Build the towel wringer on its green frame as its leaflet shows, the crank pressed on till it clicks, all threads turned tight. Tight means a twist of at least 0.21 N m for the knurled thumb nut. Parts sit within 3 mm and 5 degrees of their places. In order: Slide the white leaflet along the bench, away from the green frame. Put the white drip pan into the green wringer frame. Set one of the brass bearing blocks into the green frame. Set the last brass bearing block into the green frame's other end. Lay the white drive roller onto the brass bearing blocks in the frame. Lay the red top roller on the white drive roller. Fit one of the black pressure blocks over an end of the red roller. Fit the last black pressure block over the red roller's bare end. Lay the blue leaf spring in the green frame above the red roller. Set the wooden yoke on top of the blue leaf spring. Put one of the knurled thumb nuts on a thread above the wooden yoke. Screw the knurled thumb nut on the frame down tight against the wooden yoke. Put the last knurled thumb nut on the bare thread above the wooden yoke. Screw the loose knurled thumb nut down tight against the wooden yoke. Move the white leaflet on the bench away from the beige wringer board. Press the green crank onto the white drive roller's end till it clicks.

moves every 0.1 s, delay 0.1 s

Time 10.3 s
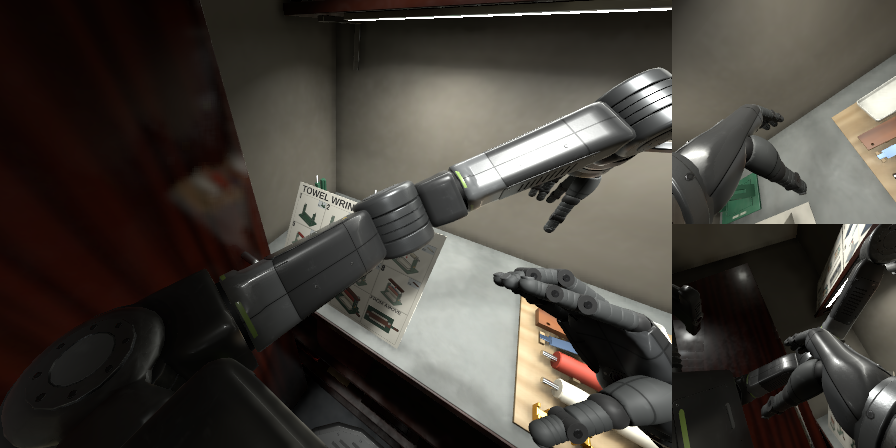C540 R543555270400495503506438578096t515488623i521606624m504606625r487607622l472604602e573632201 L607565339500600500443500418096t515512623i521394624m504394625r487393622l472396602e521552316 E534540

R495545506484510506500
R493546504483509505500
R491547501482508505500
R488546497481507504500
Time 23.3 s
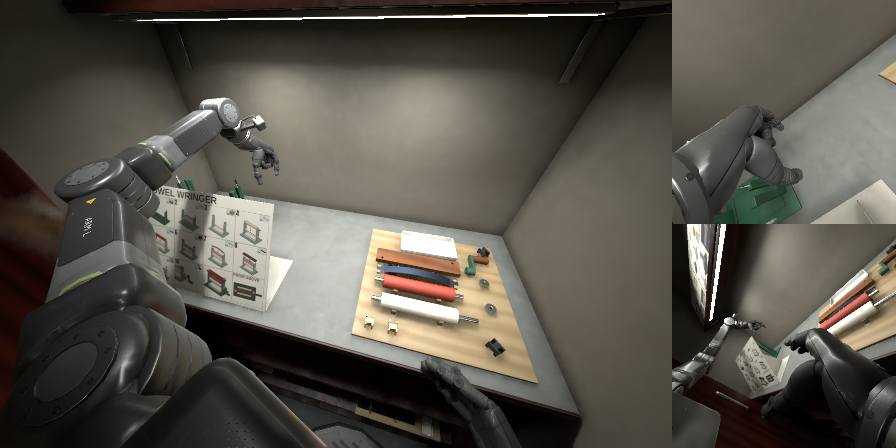C540 R535601269406494532533497594096t515488623i521606624m504606625r487607622l472604602e541625161 L438588419510599486463491408048t515496625i515411625m506456575r490460566l479461560e406549329 E534540

L436504506506492498500e487502488
L450503503505494499500e491502491
L468502501504496500500e494501494
L484501501
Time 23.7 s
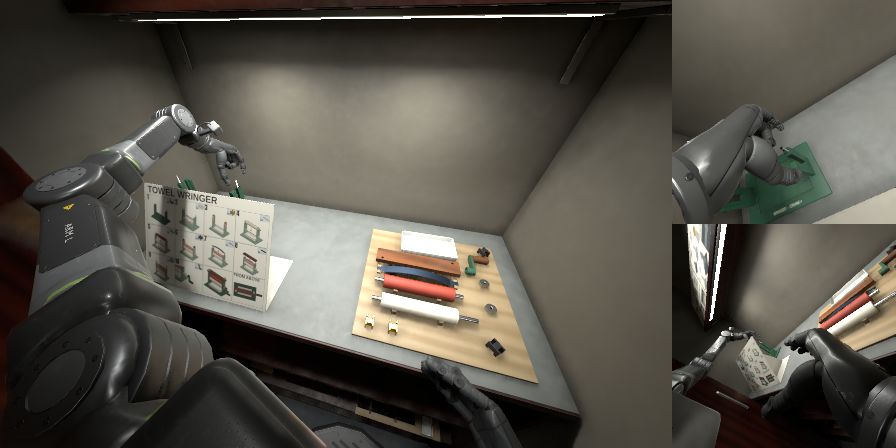C540 R535601269406494532533497594096t515488623i521606624m504606625r487607622l472604602e542625162 L414590422514599495472499404048t515496625i515411625m506456575r490460566l479461560e402550325 E534540

hold
hold
hold
hold
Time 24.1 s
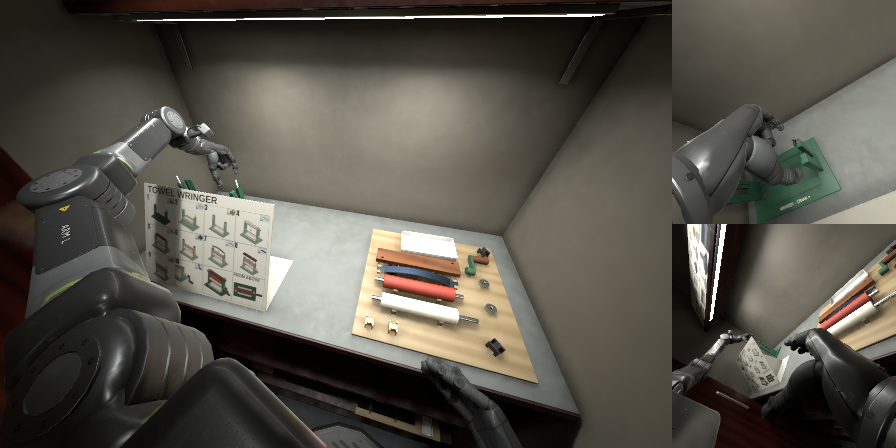C540 R535601269406494532533497594096t515488623i521606624m504606625r487607622l472604602e542625161 L411590422514599496472500404048t515496625i515411625m506456575r490460566l479461560e402550325 E534540

L503509499
L505519498
L506527498
L506528499
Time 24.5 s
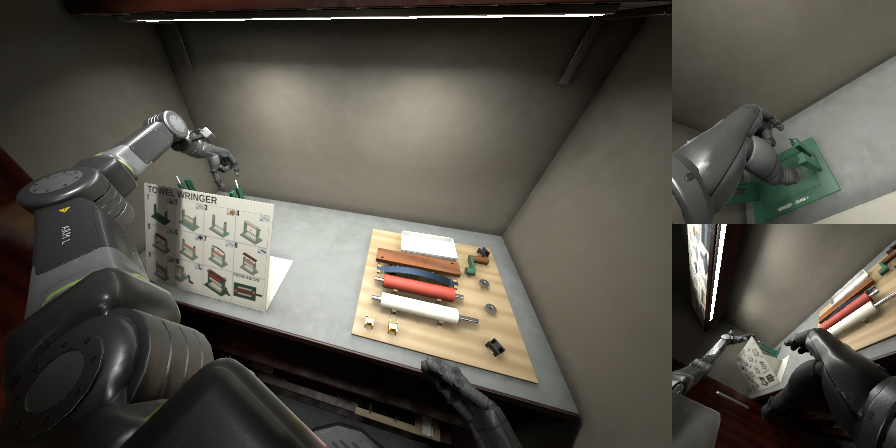C540 R535601269406494532533497594096t515488623i521606624m504606625r487607622l472604602e542625162 L412595422514599496472500404048t515496625i515411625m506456575r490460566l479461560e400551324 E534540

L506525499
L505518499
L504509499
hold
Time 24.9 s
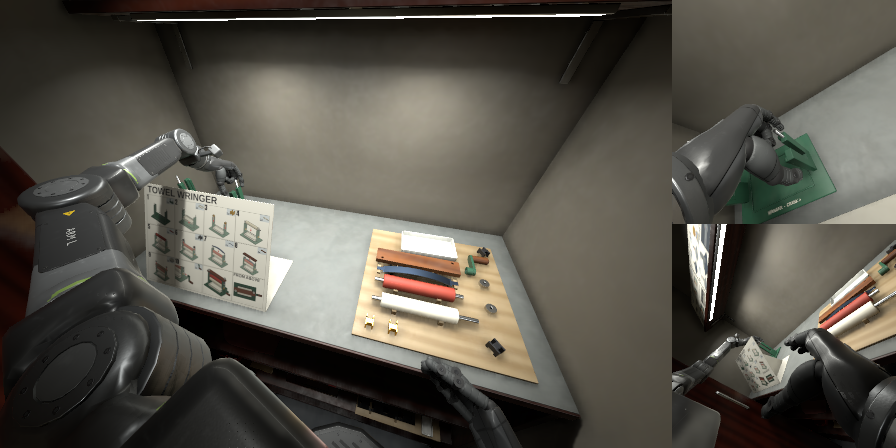C540 R535601269406494532533497594096t515488623i521606624m504606625r487607622l472604602e542625161 L413604421514599496472500404048t515496625i515411625m506456575r490460566l479461560e400553323 E534540

L501499500
hold
hold
Lt499496500i500505500
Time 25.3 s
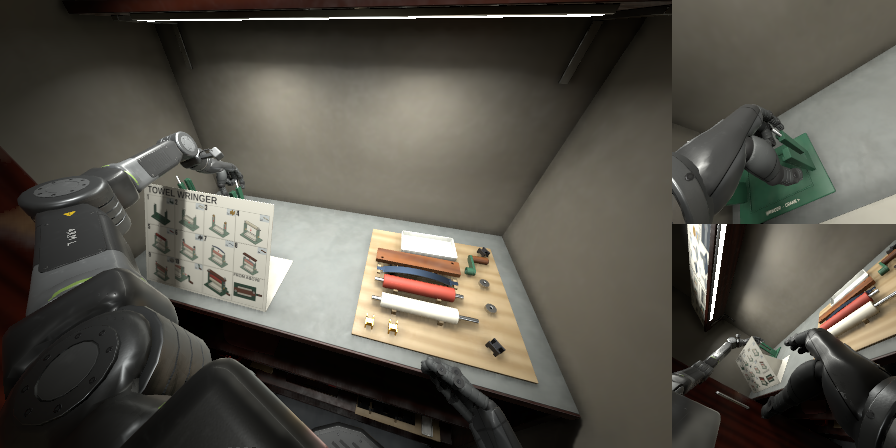C540 R535601269406494532533497594096t515488623i521606624m504606625r487607622l472604602e542625162 L413604421514599496472500404048t515496625i515411625m506456575r490460566l479461560e400553323 E534540

hold
Lt500496500i500505500
Lt500496500i500505500
Li500505500
